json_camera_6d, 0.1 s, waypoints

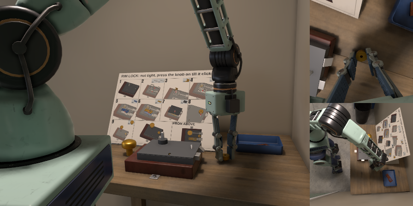R 207 146 732, 5 99 16, 96 -9 25, 25. Base. Camera 304, -5 -99 -16
{"arm": {"position": [0.207, 0.146, 0.732], "rotation": [-0.258, -0.147, 0.955, 0.965, -0.088, 0.248], "gripper": 0.025}, "base": [0.000, 0.000, 0.000]}

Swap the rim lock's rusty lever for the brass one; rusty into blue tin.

{"arm": {"position": [0.204, 0.127, 0.729], "rotation": [-0.262, -0.139, 0.955, 0.963, -0.095, 0.251], "gripper": 0.013}, "base": [0.000, -0.001, 0.000]}
